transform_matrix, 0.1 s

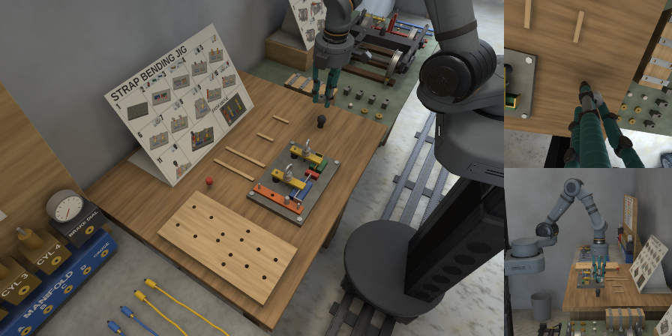R 452 -51 112, 0 0 -100, 72 -70 0, 31. Base. Camera 355 756 741, 25 -58 -77, -93 -37 -2
matrix: 0.697 0.717 -0.003 0.452 0.717 -0.697 -0.002 -0.051 -0.004 0.000 -1.000 0.112; gripper: 0.031
base: 0.000 0.000 0.000

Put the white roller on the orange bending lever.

matrix: 0.711 0.703 -0.003 0.446 0.703 -0.711 -0.001 0.010 -0.003 -0.001 -1.000 0.119; gripper: 0.024
